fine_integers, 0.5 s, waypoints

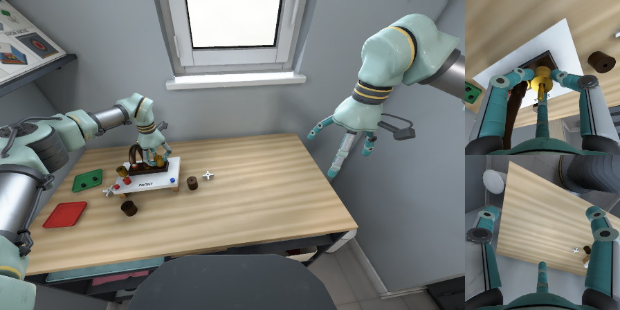R 439 -282 321, 0 0 -100, 0 100 0, 142, tips 0 -82 147, 71 41 147, -71 41 147. L 620 308 120, -1 5 -100, 16 -99 -5, 32, tips 0 24 146, 21 -12 147, -20 -12 146. Base. Camera 110 -1 627, 72 -1 -69, -1 -100 0
43883,-28220,32146,-3,-31397,-17,14210,0,-8184,14667,7070,4081,14674,-7071,4080,14674,61997,30833,11974,-30861,-2428,50,3154,0,2373,14614,2127,-1180,14662,-2018,-1158,14611,0,0,0

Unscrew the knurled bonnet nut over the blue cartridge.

43917,-28231,32127,-1,-31390,-6,14210,0,-8180,14669,7068,4080,14675,-7068,4079,14675,61992,30790,11975,-30704,3905,160,3165,0,2534,14616,2085,-1156,14708,-2036,-1137,14650,-3,-2,-4
